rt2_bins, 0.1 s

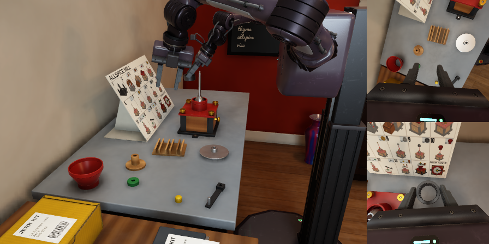R 511 -224 201, 59 6 -81, 13 -99 2, 55. L 479 295 303, 24 -19 -95, -95 -25 -19, 42. Base. Camera 252 1127 553, 19 -90 -40, -98 -21 -1

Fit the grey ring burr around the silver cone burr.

0 124 137 146 126 134 149 150 128 128 128 128 128 128 157 128 128 128
